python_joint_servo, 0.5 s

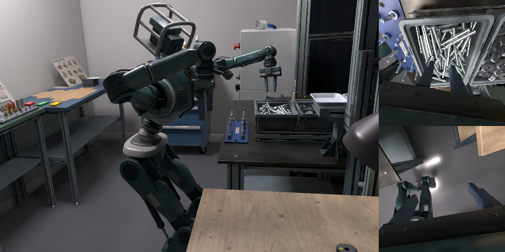R joints -1 107 31 117 -60 107 -144, 309 -368 1098, 0 0 -100, 0 -100 0, 110. L joints 98 66 -81 79 -73 98 97, 490 393 1021, 7 -32 -95, 98 -15 13, 32. Torso joints 332. Base. Camera 575 -1472 1410, -27 91 -30, 96 27 -4
right.servo_j([-0.023, 1.875, 0.544, 2.035, -1.047, 1.865, -2.510])
right.gripper.move(0.110)
left.servo_j([1.710, 1.156, -1.407, 1.379, -1.269, 1.712, 1.690])
left.gripper.move(0.032)
torso.move(0.332)
base.move(0.000, 0.000, 0.000)

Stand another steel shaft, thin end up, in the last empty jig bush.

right.servo_j([-0.021, 1.883, 0.549, 2.026, -1.038, 1.870, -2.513])
left.servo_j([1.798, 0.851, -1.562, 1.043, -1.341, 1.831, 2.164])
torso.move(0.328)
